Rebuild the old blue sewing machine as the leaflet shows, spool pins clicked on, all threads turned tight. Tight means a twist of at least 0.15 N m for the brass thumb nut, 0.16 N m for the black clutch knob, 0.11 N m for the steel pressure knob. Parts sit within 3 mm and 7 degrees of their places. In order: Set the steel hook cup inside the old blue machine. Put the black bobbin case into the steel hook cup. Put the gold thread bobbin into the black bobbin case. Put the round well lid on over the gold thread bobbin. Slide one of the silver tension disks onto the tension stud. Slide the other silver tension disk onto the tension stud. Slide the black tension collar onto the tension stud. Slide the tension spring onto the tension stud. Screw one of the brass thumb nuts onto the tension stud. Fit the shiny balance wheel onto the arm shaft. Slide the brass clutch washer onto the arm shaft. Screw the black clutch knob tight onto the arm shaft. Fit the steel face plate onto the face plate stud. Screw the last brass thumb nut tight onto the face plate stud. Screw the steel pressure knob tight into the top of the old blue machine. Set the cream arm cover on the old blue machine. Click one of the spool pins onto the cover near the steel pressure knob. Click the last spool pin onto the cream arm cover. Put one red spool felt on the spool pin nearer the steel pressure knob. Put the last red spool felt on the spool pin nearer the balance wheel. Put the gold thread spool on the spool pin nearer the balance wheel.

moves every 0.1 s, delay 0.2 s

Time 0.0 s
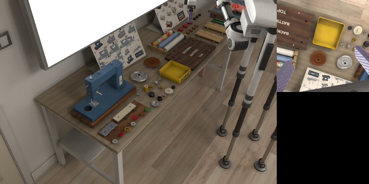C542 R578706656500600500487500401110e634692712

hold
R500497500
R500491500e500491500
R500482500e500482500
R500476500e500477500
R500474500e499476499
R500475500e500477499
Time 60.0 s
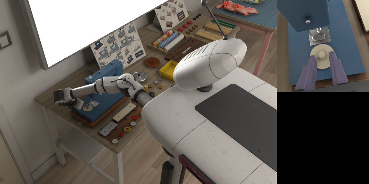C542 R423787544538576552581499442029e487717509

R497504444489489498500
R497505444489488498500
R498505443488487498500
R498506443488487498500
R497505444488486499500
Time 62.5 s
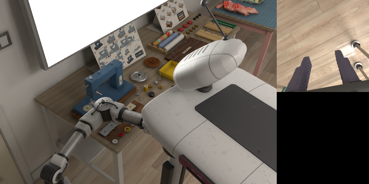C542 R416799405500600503579498561044e462731481

hold
B501497498
B503492495
B506486492
B508480489
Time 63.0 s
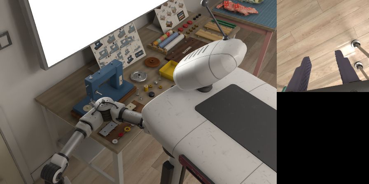C542 R417799406500600502579499561044e463731482

B509475486
B511470483
B513466481
B514463479
B514460477
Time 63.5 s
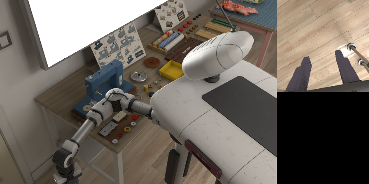C542 R425799425500600502582499557044e473731497

B515458476
B515457475
B516458475
B515459476
B515460477
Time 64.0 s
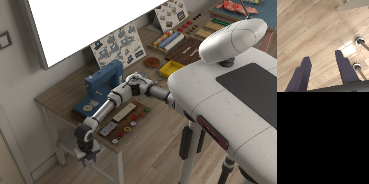C542 R444799462500600502587499549044e501731530

B514462479
B513465480
B511469482
B510474485
B508479488
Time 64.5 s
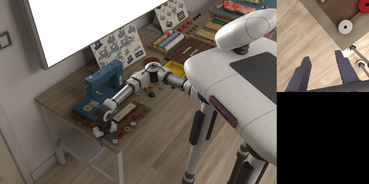C542 R460799488500600502591499542044e520731550

B506484491
B504490494
hold
hold
hold
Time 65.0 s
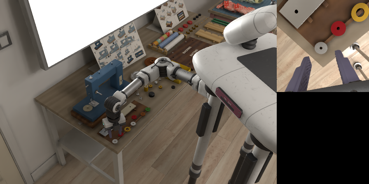C542 R469798500500600502592499539044e533731562

hold
hold
hold
hold
R499512500499500500500
R498524500498500500500
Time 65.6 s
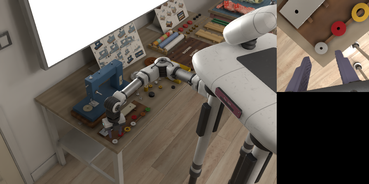C542 R468799500500600502592499539044e533731562

R498528500498500500500
R499524499
R499518499
R500513500
hold
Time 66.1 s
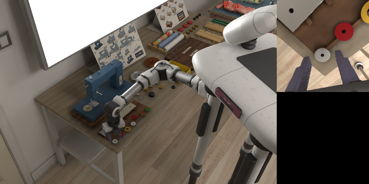C542 R468809500500600500592500539044e533737561

hold
R500500500500500500495
hold
hold
hold
R500500500500500500495
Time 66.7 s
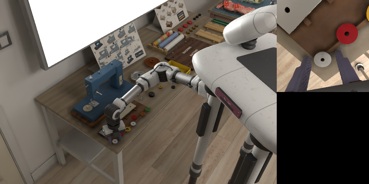C542 R468812500500600500592500539043e533738561

hold
R500500500500500500495
hold
R500501500500500500495
hold
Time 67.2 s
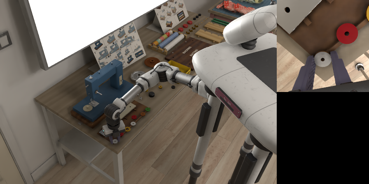C542 R468812500500600500592500539029e533738561

hold
hold
R500500500500500500495e499492501
Re495478500
Re492466498
Re491464495
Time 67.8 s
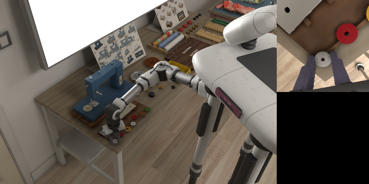C542 R468812500500600500592500539027e532734561

R500500501e491464494
hold
hold
hold
hold
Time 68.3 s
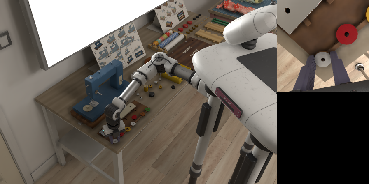C542 R468812500500600500592500539027e528721558

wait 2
Re497484496
Re493472490
Re491463486
Re492470486
R500494501e497478492
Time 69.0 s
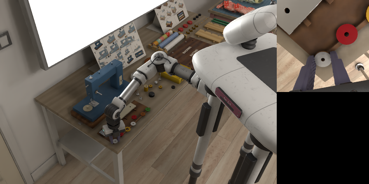C542 R468812500500600500592500539027e527716557

R499485501499500500500e502482498
R499480500496501504500e510488509
R499480499492503508500e519489519
R498482499488504511500
R498485499487503513500
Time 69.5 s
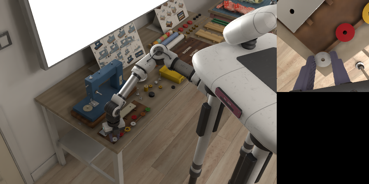C542 R467807500498600498592503538027e527704554

R498487499486502514500
R499487499486502513500
R499487499486501513500
R499487499486500513500
R498486500485499513500
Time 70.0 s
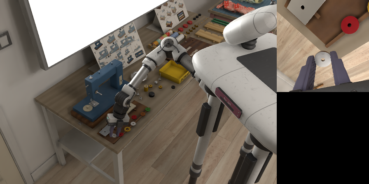C542 R467799499475594475590532529027e541703568

R499486500485499513500
R500486500485498512500
R501485501484498511500
R501485501484498511500
R501484502484498511500
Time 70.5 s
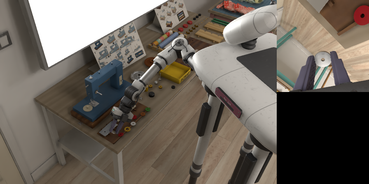C542 R466791499456575451579558518027e558713580

R502482503483499510500
R503480505483500509500e537556500
R503477508484504508500
R503475511486508508500
R503474515488512507500
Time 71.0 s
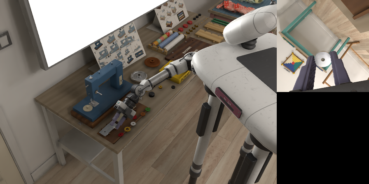C542 R467782501445548431566575499027e578740584

R503474519490515506500
R500476523491516505500
R498479526492517505500
R495486528494517506500
R494492529495517506500
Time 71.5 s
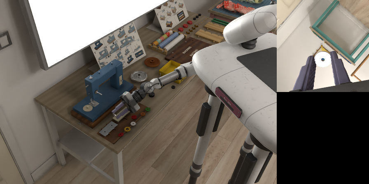C542 R468768510425525439553579468027e593743585

R492498527495517506500
R491502526497518506500
R491504524498519506500
R491504520499519505500
R492505517500519504500
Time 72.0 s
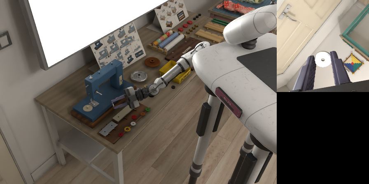C542 R465765525407511464530579447027e591722588

R492505515501520503500e475500497
R493505513501520502500e473503496
R493504511501520502500e475510496
R494505511502519501500e476516494
R494503510503519501500e476519493
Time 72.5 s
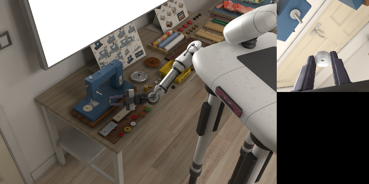C542 R460767534400505499504581441027e579721587

R494504509503520500500e474520492
R495503508503520500500e471519489
R496502508503519500500
R496502508503519500500
R493502510503517500500
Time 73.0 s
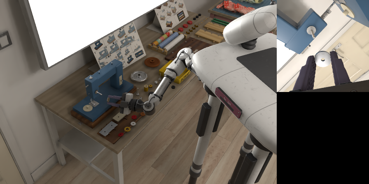C542 R457769539406503534483583447027e566731582

R490502511503515500500
R492500509503509500500e485506491
R497500504501504500500e493499497
hold
hold
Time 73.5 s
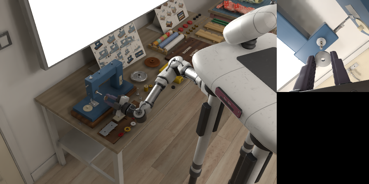C542 R454771544419500559470586459027e554739576

hold
hold
R493501508
R487502515500500499500
R487501514
R491500509
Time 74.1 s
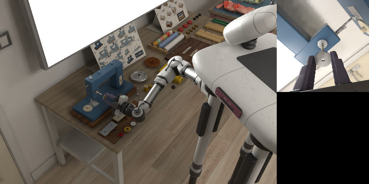C542 R452771547420500560470586459027e554739576

R494500505
R496500503
R497500502
hold
hold
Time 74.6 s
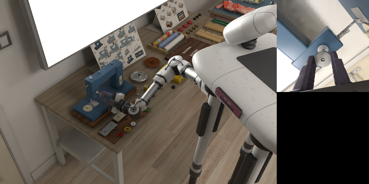C542 R447771551420501560471586459027e554738576

hold
R494500505
R488500509e495496498
R485500511
R486500511
R489500509
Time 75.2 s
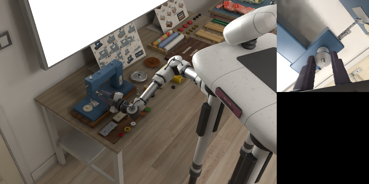C542 R445771553420501560470586459027e553738576

R493500505
R497500502
hold
hold
R500500500500500500511
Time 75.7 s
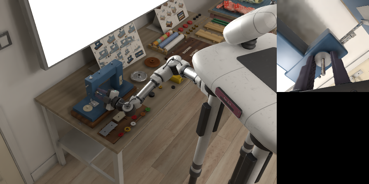C542 R440771556420501560471586459027e552737575

hold
hold
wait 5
R506500496
R514500490
R522502485500500498500e505499503
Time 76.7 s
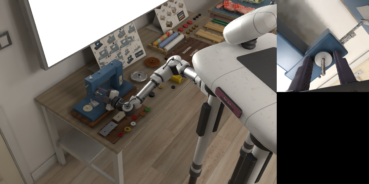C542 R440771556420501560470586459038e552737575

R527504483499500495506e507498504
R525507485497500490500e508495505
R520509489495500485500e507492505
R517510492494500483500e506489505
R516511493494500482500e507492505
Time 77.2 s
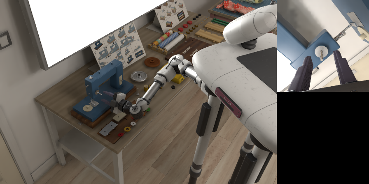C542 R451773549420509559478587457038e555737577

R516511494494499482500e508492505
R515511494494498483500e507489505
R515510494494498483500
R515510494494498483500
R515510494494497483500
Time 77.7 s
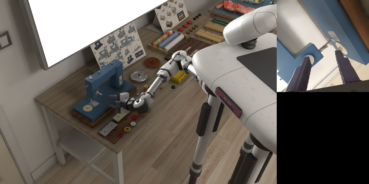C542 R460778545427540555507585448044e559731580

R515510495494497483500
R514509494493497483500
R515509494493497483500
R515509494493496483500e503489502
R515509494493496484500
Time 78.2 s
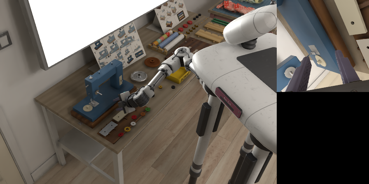C542 R468784542441567546535572440044e562727581

R516509494492496484500
R516509494492495484500
R516509493492495484500
R516509493491495484500
R517509493491495484500
